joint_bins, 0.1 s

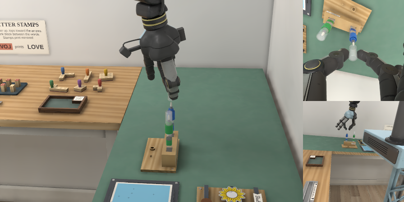R joints 1 30 17 114 -18 26 -69, 695 151 190, 20 6 -98, -13 99 4, 13, tips 0 -20 176, 30 106 171, 0 16 178, -30 106 171. Torso joints 530. Camera 572 -835 630, 7 90 -43, 100 -9 -3

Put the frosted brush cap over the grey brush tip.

124 129 125 128 125 126 131 0 128 128 128 128 128 128 128 128 128 128 128 128 128
